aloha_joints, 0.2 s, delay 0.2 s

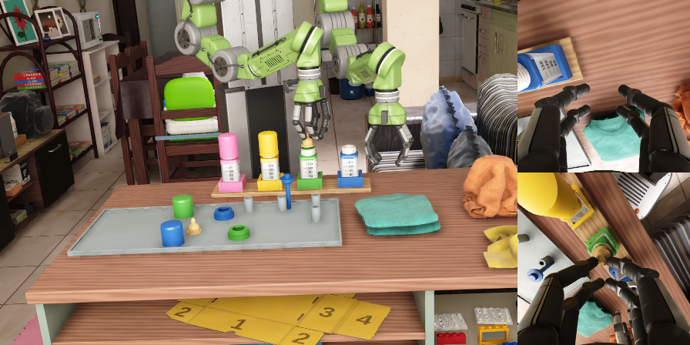R joints -27 -25 76 60 123 144 30, 422 -22 159, 0 0 -100, -51 86 0, 11, tips 18 -15 146, 18 12 146, -18 9 146, -18 -7 147. L joints -8 7 41 55 47 -131 -73, 554 131 99, 0 0 -100, 63 78 0, 40, tips 18 28 147, 18 -28 147, -18 -28 147, -18 28 147. Torso joints 759. Base. Camera 2003 -631 594, -92 26 -30, 30 95 -8
[-0.139, 0.127, 0.722, 0.963, 0.828, -2.278, -1.281, 0.32, 0.018, 0.028, 0.147, 0.018, -0.028, 0.147, -0.018, -0.028, 0.147, -0.018, 0.028, 0.147, -0.478, -0.432, 1.323, 1.049, 2.145, 2.511, 0.520, 0.09, 0.018, -0.015, 0.146, 0.018, 0.012, 0.146, -0.018, 0.009, 0.146, -0.018, -0.007, 0.147, 0.759, 0.000, 0.000, 0.000]

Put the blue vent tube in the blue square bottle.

[-0.178, 0.142, 0.725, 0.943, 0.825, -2.274, -1.244, 0.32, 0.018, 0.028, 0.147, 0.018, -0.028, 0.147, -0.018, -0.028, 0.147, -0.018, 0.028, 0.147, -0.347, -0.456, 1.434, 0.976, 2.124, 2.542, 0.270, 0.27, 0.018, -0.025, 0.146, 0.018, 0.024, 0.146, -0.018, 0.023, 0.146, -0.018, -0.024, 0.147, 0.759, 0.000, 0.000, 0.000]
